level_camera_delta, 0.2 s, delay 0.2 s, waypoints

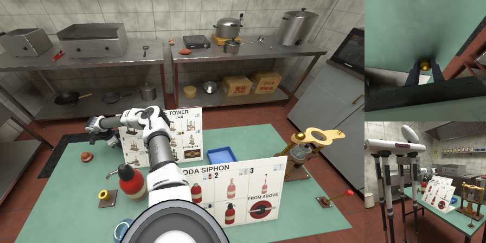R -370 697 481, 21 96 17, -61 -1 79, 28. Base. Head -7 46. Camera 1475, 0 72 70, 100 0 0

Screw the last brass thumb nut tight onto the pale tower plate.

R500500500500501500472 B499500500 E499500
